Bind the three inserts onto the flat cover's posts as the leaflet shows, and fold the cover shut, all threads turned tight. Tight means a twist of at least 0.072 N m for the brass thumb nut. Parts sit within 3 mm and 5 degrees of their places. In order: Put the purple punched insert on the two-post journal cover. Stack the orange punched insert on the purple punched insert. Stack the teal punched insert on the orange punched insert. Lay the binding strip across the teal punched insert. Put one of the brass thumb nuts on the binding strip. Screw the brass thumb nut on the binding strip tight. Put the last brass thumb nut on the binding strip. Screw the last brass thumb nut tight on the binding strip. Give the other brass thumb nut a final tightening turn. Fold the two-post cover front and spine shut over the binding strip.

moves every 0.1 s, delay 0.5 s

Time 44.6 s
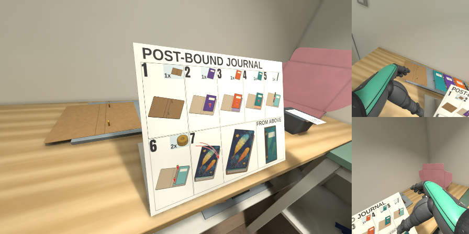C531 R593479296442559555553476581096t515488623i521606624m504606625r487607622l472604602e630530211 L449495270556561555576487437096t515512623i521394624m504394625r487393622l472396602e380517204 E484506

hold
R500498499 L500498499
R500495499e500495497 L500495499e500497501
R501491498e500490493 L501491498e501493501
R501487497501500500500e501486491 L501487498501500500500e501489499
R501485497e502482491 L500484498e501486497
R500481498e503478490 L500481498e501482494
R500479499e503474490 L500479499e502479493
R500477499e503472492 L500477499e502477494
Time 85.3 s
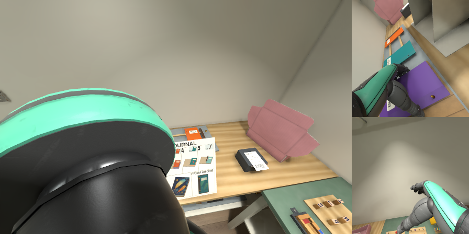C538 R638492188534560573594476475096t515488623i521606624m504606625r487607622l472604602e553526113 L427665371495600501403496478096t516517622i521391622m503394626r487392621l472400605e420583294 E558538

Lt500498500i500504502l500497498
Lt500499500l500497498
L501493500t500498500
L503480501
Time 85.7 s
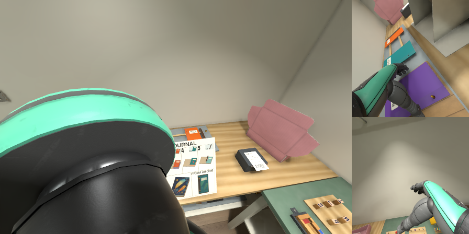C538 R638492188534560573594476475096t515488623i521606624m504606625r487607622l472604602e553526113 L427665371495600501403496478096t516522618i521385618m503387621r487386618l472394601e420583294 E558538

L512471503t500497501i500499500r501502501l500502501
L527471507500501499500t500494502i500501500m501501500
L541476511t500498501i500501501m501502501
L550484515499502499500t500499500m501500500r500501500e503499512
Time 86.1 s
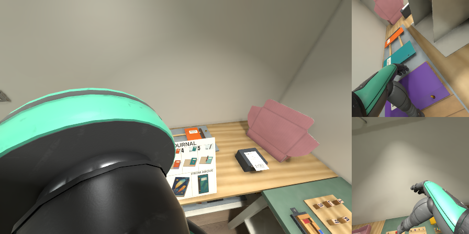C538 R638492188534560573594476475096t515488623i521606624m504606625r487607622l472604602e553526113 L427665370495600501403496478096t515520619i521388620m503387622r487387619l472391599e420583294 E558538

L555489517499502498500t500496501i500502501m500501500e507501518
L556490517499502498500t500501500i500502501m500501501e510503520
L553490516500502498500t500499501i500502501m500501501e511503520
L549491515500502498500t500495501i500504501m500502500
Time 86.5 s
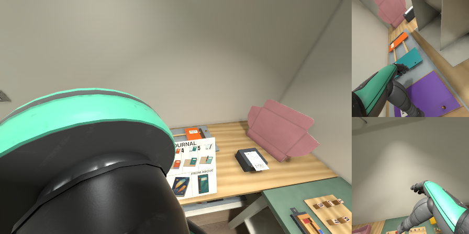C538 R638492188534560573594476475096t515488623i521606624m504606625r487607622l472604602e553526114 L437653374496600501402496479096t515515621i521389621m504388622r488389619l472392600e418581292 E558538

L543492513t500501500i500499500m500499500
L537493511500501499500i500499500m500500501
L530494509500501499500
L524495507
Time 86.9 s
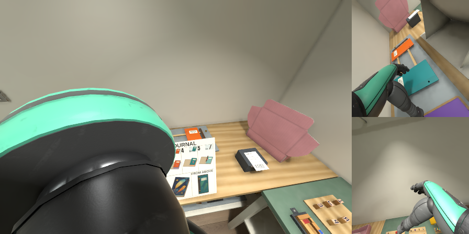C538 R638492188534560573594476475096t515488623i521606624m504606625r487607622l472604602e553526113 L460649380498600500402498482096t515515621i521390622m504389623r488389619l472392600e421582300 E558538

L516496504
L507499501500500499500
hold
L499500500
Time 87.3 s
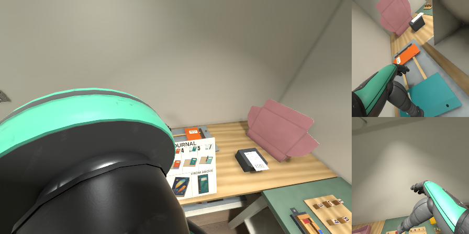C538 R638492188534560573594476475096t515488623i521606624m504606625r487607622l472604602e553526113 L475646385499600500401499483096t515515621i521390622m504389623r488389619l472392600e425582306 E558538

hold
hold
hold
L503501500
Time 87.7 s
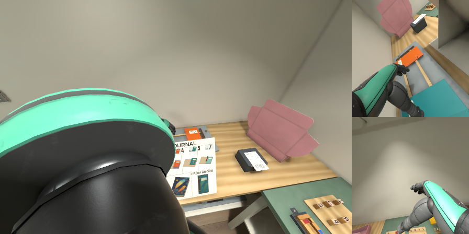C538 R638492188534560573594476475096t515488623i521606624m504606625r487607622l472604602e553526113 L481645386500600500401500484096t515515621i521390622m504390624r488389619l472392600e428583310 E558538

L510504499499501499500
L520508499498501498500e508502507
L530511499497501497500e512503511
L539514498497501496500e516505513
L546516497497501496500e521505515
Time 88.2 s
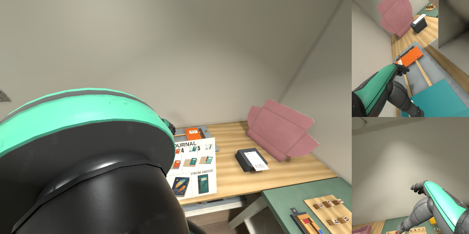C538 R638492188534560573594476475096t515488623i521606624m504606625r487607622l472604602e553526113 L481645386500600500401500483096t515515621i521390622m504390624r488389619l472392600e428583310 E558538

L550515497497502496500e524504517
L551513498498502497500e526502519
L549514500498501499500e527500520
L546511502e527497521
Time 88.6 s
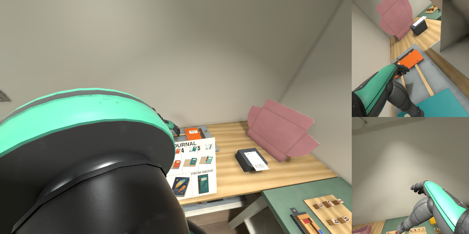C538 R638492188534560573594476475096t515488623i521606624m504606625r487607622l472604602e553526113 L493650385504600496401503485096t515516621i521390622m504390624r488389619l472392600e433584314 E558538

L541508505501500500500e526495519
L534506509502500501500e525492518
L527504512503499502500e522490517
L520501514504498503500e518490515
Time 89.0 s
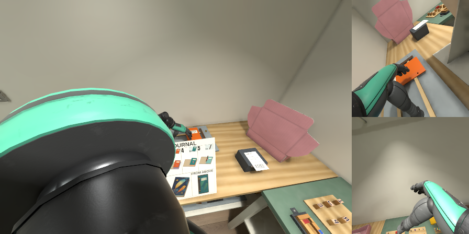C538 R638492188534560573594476475096t515488623i521606624m504606625r487607622l472604602e553526113 L512656384507599492401506487096t515516621i521390622m504390624r488389619l472392600e441585320 E558538

L514499516504498503500e516490512
L509498516504498502500e512490511
L505498514504498502500e508491508
L503499510e506494504
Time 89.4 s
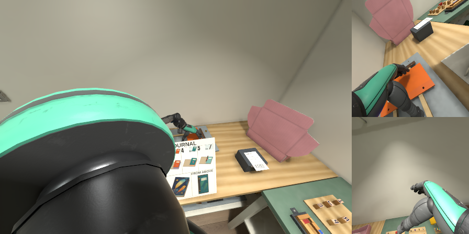C538 R638492188534560573594476475096t515488623i521606624m504606625r487607622l472604602e553526113 L529660388505600493401504487096t515516621i521390622m504390624r488389619l472392600e455582331 E558538

L501498506502499501500
hold
L500500500
hold
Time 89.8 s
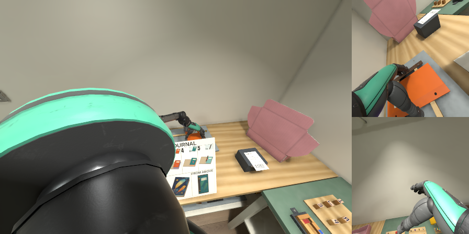C538 R638492188534560573594476475096t515488623i521606624m504606625r487607622l472604602e553526113 L533660394501600498401501485096t515516621i521390622m504390624r488389619l472392600e460579335 E558538

hold
L499507499
L498513499
L498513499500500499500
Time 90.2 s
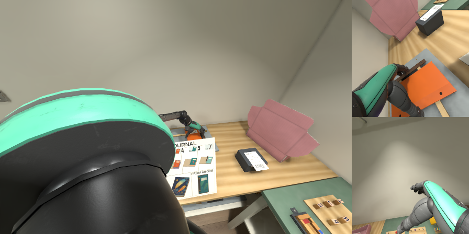C538 R638492188534560573594476475096t515488623i521606624m504606625r487607622l472604602e553526113 L534660396500600500401500484096t515516621i521390622m504390624r488389619l472392600e462577336 E558538

L499508499
L499505499
L499503500
L497502500
L495501499
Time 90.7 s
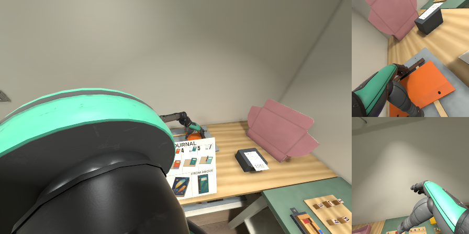C538 R638492188534560573594476475096t515488623i521606624m504606625r487607622l472604602e553526113 L533663396500600500401500484096t515516621i521390622m504390624r488389619l472392600e464579335 E558538

L493500499m500501500
L493500499
L495500499
L498499500
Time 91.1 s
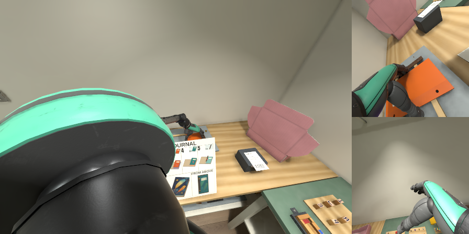C538 R638492188534560573594476475096t515488623i521606624m504606625r487607622l472604602e553526113 L533665396501600500401501484096t515516621i521390622m504389624r488389619l472392600e464580335 E558538

L502497501
L504495501
L503495501
hold
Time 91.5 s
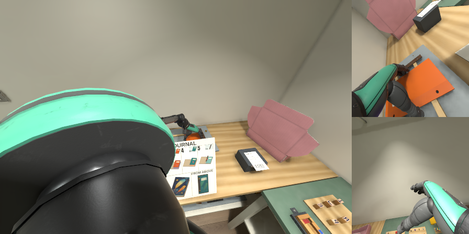C538 R638492188534560573594476475096t515488623i521606624m504606625r487607622l472604602e553526113 L531665395501600500401501484096t515516621i521390622m504390624r488389619l472392600e462580334 E558538

L500499500
hold
hold
hold
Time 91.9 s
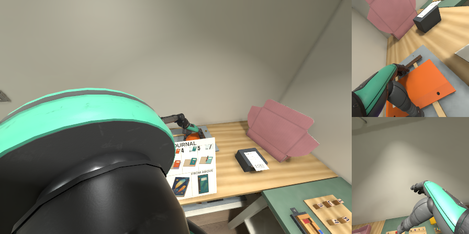C538 R638492188534560573594476475096t515488623i521606624m504606625r487607622l472604602e553526113 L531664395501600500401501484096t515516621i521390622m504390624r488389619l472392600e461579335 E558538

hold
L500502500500501500500
L499504500
L499506500
L499507500
L500508499
L500507500
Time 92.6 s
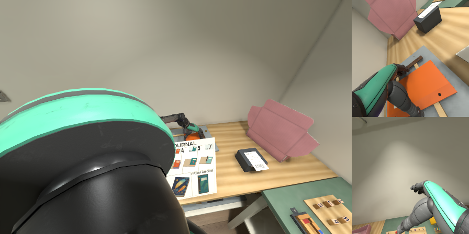C538 R638492188534560573594476475096t515488623i521606624m504606625r487607622l472604602e553526113 L531664396501600500401501484096t515516621i521390622m504390624r488389619l472392600e461579335 E558538

L500504500
hold
hold
Lm499500500
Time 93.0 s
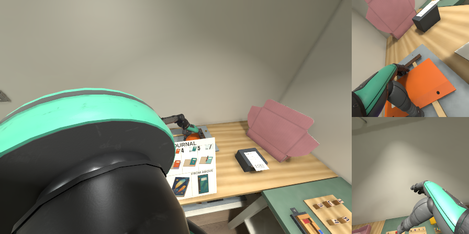C538 R638492188534560573594476475096t515488623i521606624m504606625r487607622l472604602e553526113 L531667395501600500401501485096t515516621i521390622m504390624r488389619l472392600e463580334 E558538

hold
L500499500
L500498500t500497501i500504502m499502501r500502501l500503502
Lt500492503i500509503m500508502r500508502l500507505
Lt500489503i500513503m500512502r500511502l500509506
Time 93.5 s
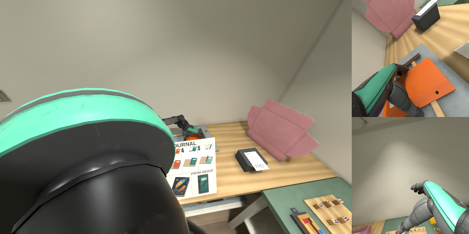C538 R638492188534560573594476475096t515488623i521606624m504606625r487607622l472604602e553526114 L531668395501600500401501485096t515516621i521390622m504390623r488389619l472392600e465581334 E558538

Lt500501500i500501500m501511501r500510501
Lt500496501i500499500m500497500r500502501l500501500
Lt500489503i500500501m500496500l500498499
Lt499486504i500503502r500499501
Lt499488503i500506502m500501500
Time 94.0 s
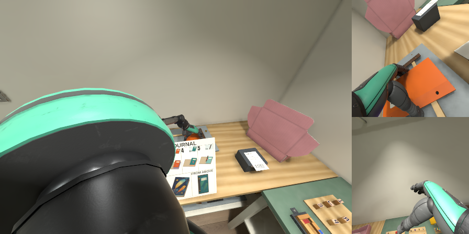C538 R638492188534560573594476475096t515488623i521606624m504606625r487607622l472604602e553526113 L531667395501600500401501485096t515515622i521393623m504394625r488393621l472396602e464581334 E558538

Lt498490503i500508503m500503501
hold
Ll500501500
L500500501m500501500
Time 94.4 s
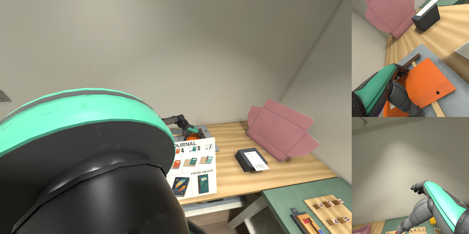C538 R638492188534560573594476475096t515488623i521606624m504606625r487607622l472604602e553526114 L531667395501600500401501485096t516514622i521392623m504393625r487394621l472398604e464581334 E558538

L500496501
L499491500
L496484500
L491480499
L476479496
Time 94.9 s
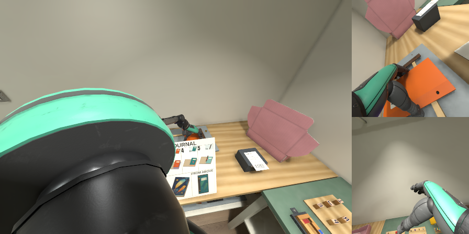C538 R638492188534560573594476475096t515488623i521606624m504606625r487607622l472604602e553526114 L531667395501600500401501485096t515515622i521393624m504394626r487394621l472400604e464581334 E558538

L461482492e456475501
L448490489500499500500e453470498
L442497488
L441500489499499500500e463472492
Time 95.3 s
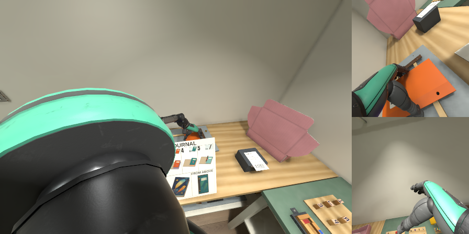C538 R638492188534560573594476475096t515488623i521606624m504606625r487607622l472604602e553526113 L530662395500600500401501485096t515515622i521393624m504394625r487394621l472400604e458578335 E558538

L444500489e468477490
L444501488499499500500e469486483
L440501488t501489503i499506502r501501500e468493474
L435500488500498501500e469500470
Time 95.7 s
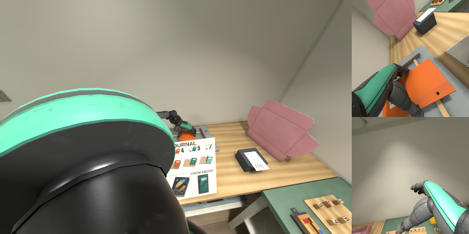C538 R638492188534560573594476475096t515488623i521606624m504606625r487607622l472604602e553526113 L512657392500600501401501484096t515515622i521393624m504394625r487394621l472400604e439566334 E558538

L434500488e472509464
L434501488500498501500e477520458
L435501488e484525457
L437502488499498501500e490520465
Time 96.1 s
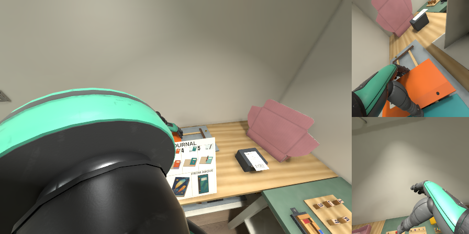C538 R638492188534560573594476475096t515488623i521606624m504606625r487607622l472604602e553526113 L488656386501600500402501482096t515515622i521393624m504394625r487394621l472400604e425560327 E558538

L442502489e495515474
L450505490e499512482
L459507491500499500500e500508490
L469508493
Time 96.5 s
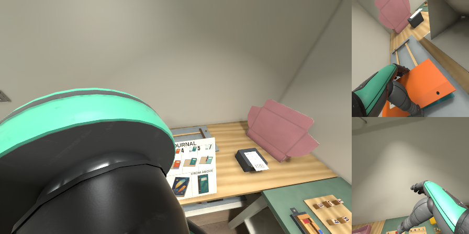C538 R638492188534560573594476475096t515488623i521606624m504606625r487607622l472604602e553526113 L465656382501600501402501481096t515514622i521393624m504394625r488394621l472400604e417564315 E558538

L479508495
L488506497
L494504498
hold
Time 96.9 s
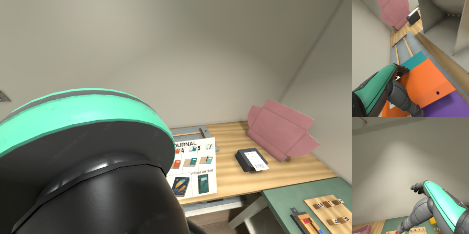C538 R638492188534560573594476475096t515488623i521606624m504606625r487607622l472604602e553526113 L439657377500600500402501479096t515514622i521393624m503394625r488394621l472400604e414571302 E558538

L499500500
hold
hold
L500500500
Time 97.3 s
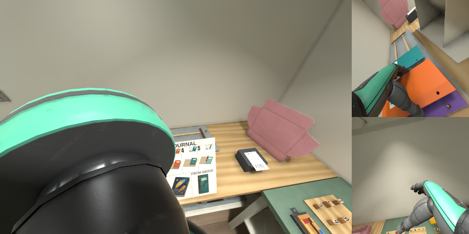C538 R638492188534560573594476475096t515488623i521606624m504606625r487607622l472604602e553526113 L431660376501600500402501478096t515514622i521393624m503394625r488394621l472400604e415572302 E558538

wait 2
L495502498498500500500
L490503497497501499500
L489503497497501499500
L491503498498500499500
L495503499
L498503500499500500500
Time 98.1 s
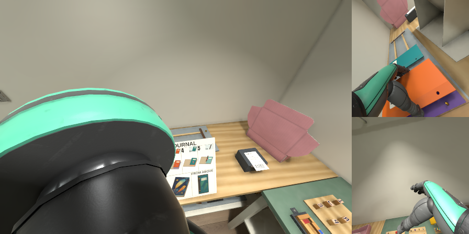C538 R638492188534560573594476475096t515488623i521606624m504606625r487607622l472604602e553526113 L430660375500600500402500478096t515514622i521393624m503394625r488394621l472400604e415573302 E558538

L500504500
L500504500t499489503i501507502m501501500r499502501
L500505500
L500505500
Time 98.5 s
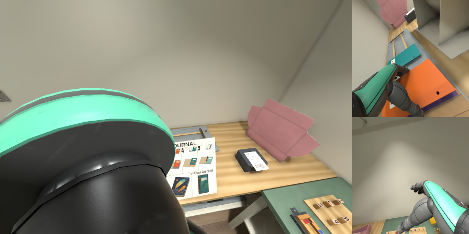C538 R638492188534560573594476475096t515488623i521606624m504606625r487607622l472604602e553526113 L426662374502600496402501479096t515514622i521393624m503394625r488394621l472400604e417573304 E558538

L500505500
L500504500m500502500r500501500
L500503500
hold
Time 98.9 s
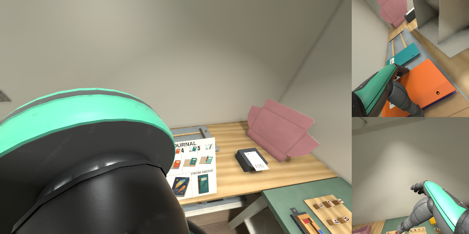C538 R638492188534560573594476475096t515488623i521606624m504606625r487607622l472604602e553526113 L426664374502600495402501479096t515514622i521393624m504394625r488394621l472400604e418575306 E558538

hold
L500500500
hold
hold
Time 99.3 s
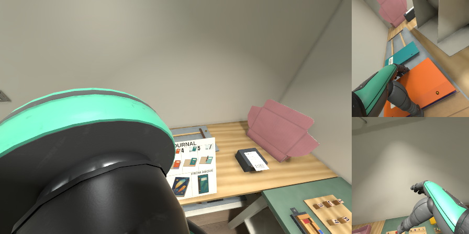C538 R638492188534560573594476475096t515488623i521606624m504606625r487607622l472604602e553526113 L426666374502600495402501479096t515514622i522393624m504394625r487393621l472400604e420576307 E558538

Lt501489503i499507502
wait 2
Lt500495501i500503501m500501500r500501500
Lt499500500i501500500m501500500r500499500
Lt499501499i500499499m500499499l500499499
Lt500501499i500498499m500498499r500498500l500498499
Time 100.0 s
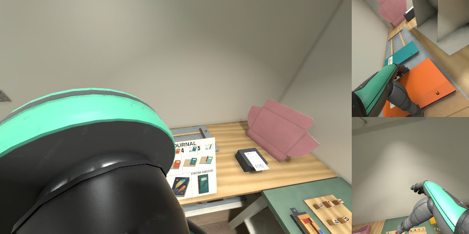C538 R638492188534560573594476475096t515488623i521606624m504606625r487607622l472604602e553526113 L426666374502600496402501479096t515514622i522393624m504394625r487393621l472400604e420576307 E558538

Lt500502499i500498499m500497499r500497499l500497498
Lt500503498i500497498m500497498r500497499l500496498
Lt500503498m500496498r500495497l500496498
Li500498499l500496498
Ll500496498
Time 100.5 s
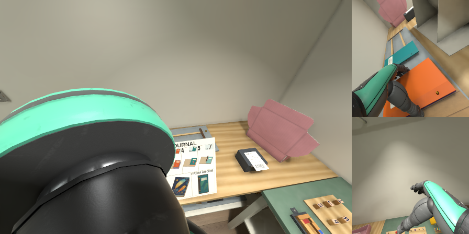C538 R638492188534560573594476475096t515488623i521606624m504606625r487607622l472604602e553526113 L426666374502600496402501479096t515516621i522392623m504393624r487392621l472399604e420576307 E558538

Ll500497498
L503493501
L506481502r500501500l500499499
L516475504501501500500t500499501i500501500r500503502l499500500
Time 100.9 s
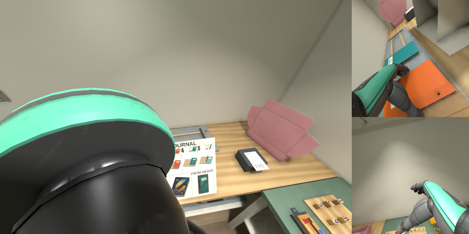C538 R638492188534560573594476475096t515488623i521606624m504606625r487607622l472604602e553526113 L426666374502600496402501479096t515518619i521390621m504389622r487388619l472394601e420576307 E558538

L532478507501502500500t500496501i500503501m500501500l500499500e490488495
L546485511501503500500t500499501i500502501m500502501r500501501e497492503
L553493513502504500500t500498501m500501500r500501500e503498510
L553498514502504501500t500494502i500502501m500501501
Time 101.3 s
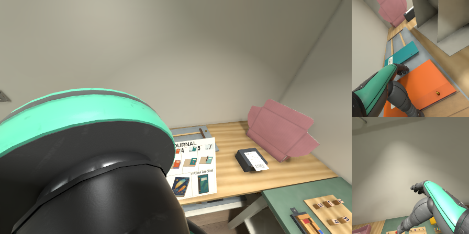C538 R638492188534560573594476475096t515488623i521606624m504606625r487607622l472604602e553526113 L426665374502600496402501479096t515519619i521388621m504388622r487386618l472392600e419575306 E558538

L549501512502503501500t500499501i499500500
L542502511502502500500t500498500i500501500
L534506508t500503499i500499499
L526507507i500499500
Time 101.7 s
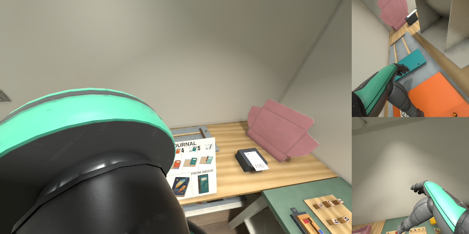C538 R638492188534560573594476475096t515488623i521606624m504606625r487607622l472604602e553526114 L439657377501600497402500481096t515516620i521391622m504389622r487389619l472392600e415571305 E558538

L518508505t500502500
L512505503
L506503501
L502501501
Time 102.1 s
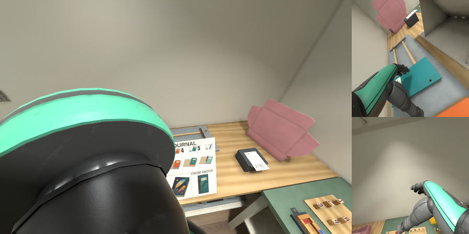C538 R638492188534560573594476475096t515488623i521606624m504606625r487607622l472604602e553526113 L461657383499600500401499486096t515514621i521392622m504390623r487389619l472392600e420573312 E558538

hold
L500500500
hold
hold
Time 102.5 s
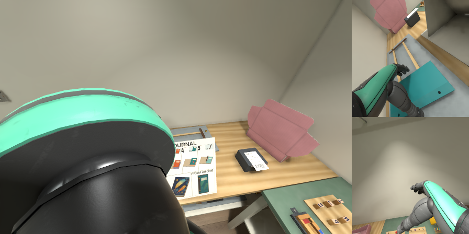C538 R638492188534560573594476475096t515488623i521606624m504606625r487607622l472604602e553526113 L468660385500600500401500486096t515516621i521390622m504390623r487389619l472392600e423575314 E558538

hold
L500506500
L500512499
L500513499
L500510500
L500509500e505502503
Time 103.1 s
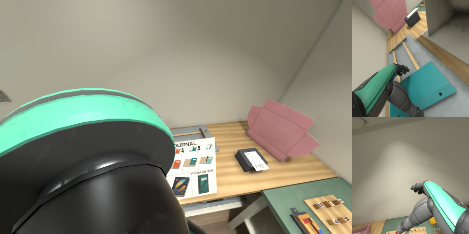C538 R638492188534560573594476475096t515488623i521606624m504606625r487607622l472604602e553526113 L468660385500600500401500486096t515516621i521390622m504390623r487389619l472392600e424575314 E558538

L500509500
hold
hold
hold
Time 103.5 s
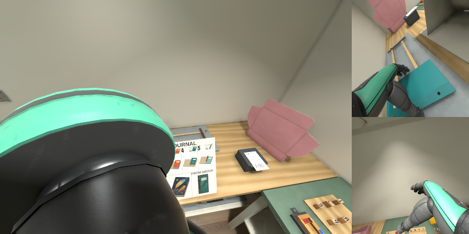C538 R638492188534560573594476475096t515488623i521606624m504606625r487607622l472604602e553526113 L468665385500600500401500486096t515516621i521390622m504390623r487389619l472392600e426578314 E558538

hold
L500500500m499500501
L500499500t500496502i500504502m499502502r500501501l500504503
L500498500t500491503i500509503m500507502r500507502l500508505
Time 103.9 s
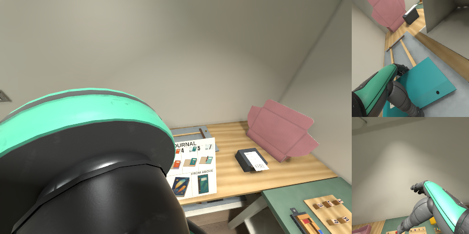C538 R638492188534560573594476475096t515488623i521606624m504606625r487607622l472604602e553526114 L468668385500600500401500486096t515516621i521390622m504390623r487389619l472392600e428578315 E558538

L500499500t500490503i500512503m500513502r500511502l500510506
Lt500499500i500501500m500513501r500510502l500508505
Lt500497501m500498500r500503501l500499500
Lt500490503i500500501m500497500r500501501
Lt499485504i500503501
Lt499487504r500501500
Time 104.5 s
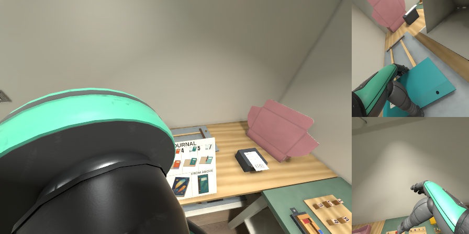C538 R638492188534560573594476475096t515488623i521606624m504606625r487607622l472604602e553526113 L468667385500600500401500486096t515515622i521393623m504393625r487393620l472397603e427578315 E558538

Li500506502m500502500l500501500
Lm500503501r501503501
hold
L500500500
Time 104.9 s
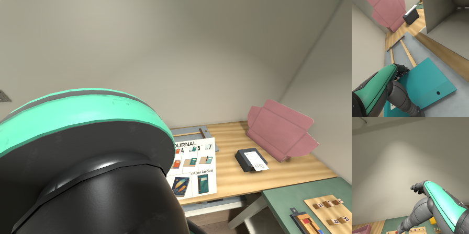C538 R638492188534560573594476475096t515488623i521606624m504606625r487607622l472604602e553526113 L468667385500600500401500486096t516515622i521392623m504394625r487395621l472399604e427578315 E558538

L500497500
L500493500
L498487500
L493483498
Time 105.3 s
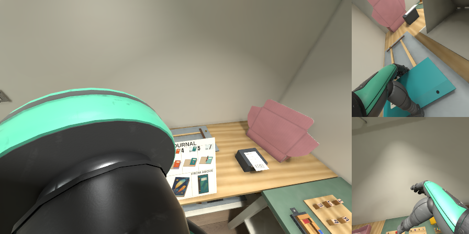C538 R638492188534560573594476475096t515488623i521606624m504606625r487607622l472604602e553526114 L468667385500600500401500486096t515515622i521393623m504394625r487394621l472400604e427578315 E558538

L483480496
L473480493500499500500
L460488490500497500500
L451496488500496500500e484493481
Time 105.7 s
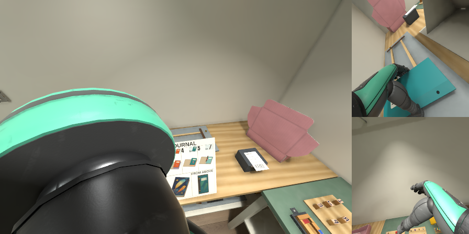C538 R638492188534560573594476475096t515488623i521606624m504606625r487607622l472604602e553526113 L468665385500600500401500486096t515514622i521392623m504394625r488394621l472400604e425576314 E558538

L450501488500495500500
L455502489499496500500
L463505491
L470507492500499500500
